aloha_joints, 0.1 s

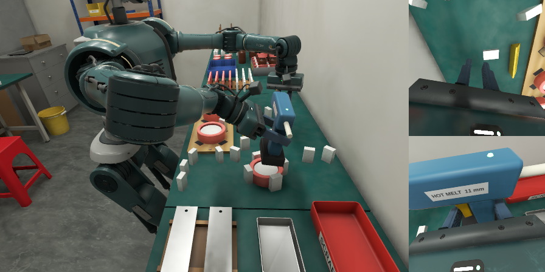R joints 107 55 -125 138 17 -73 -75, 477 -203 176, 87 -1 -50, -1 -100 0, 58. L joints 85 17 -83 76 -97 93 126, 527 53 130, 1 -1 -100, -92 39 -2, 23. Torso joints 372. Base. Camera 351 -745 513, -12 84 -52, 99 9 -8
[1.475, 0.295, -1.453, 1.330, -1.691, 1.623, 2.201, 0.21, 1.859, 0.965, -2.175, 2.408, 0.293, -1.279, -1.313, 0.53, 0.372, 0.000, 0.000, 0.000]

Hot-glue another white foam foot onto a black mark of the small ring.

[1.486, 0.321, -1.510, 1.464, -1.754, 1.634, 2.116, 0.40, 1.861, 0.966, -2.174, 2.411, 0.295, -1.281, -1.314, 0.51, 0.372, 0.000, 0.000, 0.000]
